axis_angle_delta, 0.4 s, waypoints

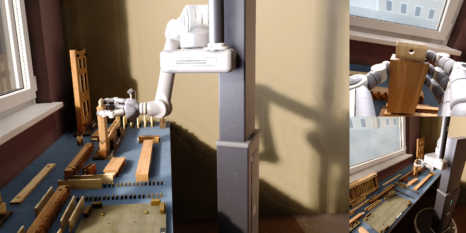R 560 -33 227, 92 40 0, 40 -91 11, 69, tips 0 -46 175, 30 43 177, 0 46 178, -30 43 178. Base. Camera -411 1313 529, 40 -89 -21, -92 -40 -4

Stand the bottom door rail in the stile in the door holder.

position: -0.1 0.0 -2.7; rotation: -0.07 0.97 -0.24 0.7; gripper: 5.4; thumb: 0.0 2.5 -0.5; index: 0.0 -1.2 -0.2; middle: 0.0 -1.6 -0.2; ring: 0.0 -1.3 -0.2
base: 0.0 0.0 0.0
